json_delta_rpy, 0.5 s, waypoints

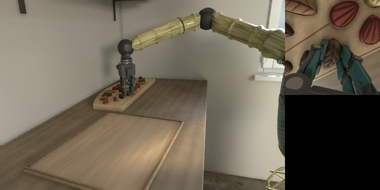R 843 -310 47, 0 1 -100, -78 -63 0, 31. Base. Camera 465 766 362, 25 -92 -29, -97 -26 -2

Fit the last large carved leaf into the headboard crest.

{"arm": {"position": {"x": 0.5, "y": -0.3, "z": -1.5}, "rotation": {"roll": 0.0, "pitch": 0.1, "yaw": 0.1}, "grip": 0.41}}
